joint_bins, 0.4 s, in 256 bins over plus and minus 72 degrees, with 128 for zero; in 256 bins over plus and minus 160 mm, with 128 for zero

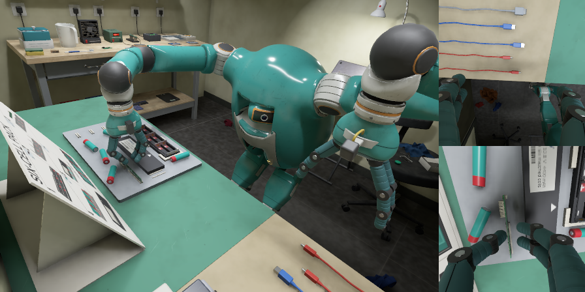R joints 113 44 -68 74 94 -98 -122, 579 -84 881, -8 0 -100, -100 4 8, 13, tips 0 -16 145, 12 15 147, -12 15 146. L joints 153 103 -105 100 -69 104 -63, 441 419 1037, 0 0 -100, 0 -100 0, 126, tips 0 75 145, 12 -74 147, -12 -74 147. Torso joints 370. Base. Camera 855 503 1324, -63 -58 -52, -72 69 10

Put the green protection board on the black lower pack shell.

128 126 127 126 127 129 125 27 128 128 128 128 128 128 128 128 128 128 128 128 128 128 128 128 255 128 128 128 128 128 128 128 128 128 128 128 128 128
